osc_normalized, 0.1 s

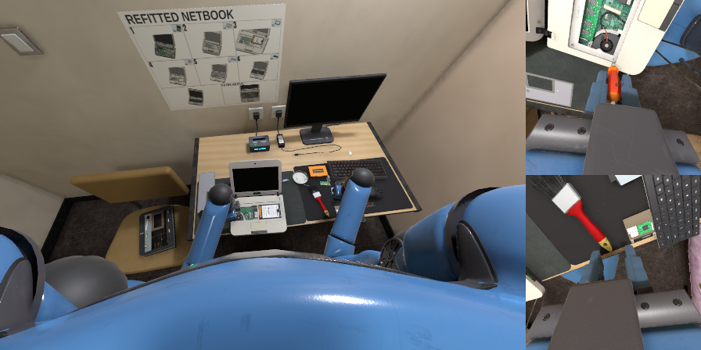R 358 -364 855, -1 1 -100, -18 -98 -1, 32. L 332 109 866, 0 0 -100, -99 -15 0, 20. Base. Head -5 60. Camera 96 -5 1614, 49 -4 -87, -8 -100 0

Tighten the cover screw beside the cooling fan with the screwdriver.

[0.000, 0.000, 0.000, 0.000, 0.000, 0.000, 0.31, 0.000, 0.000, 0.003, 0.001, 0.000, 0.331, 1.00, 0.000, 0.000, 0.000, 0.000, 0.000]
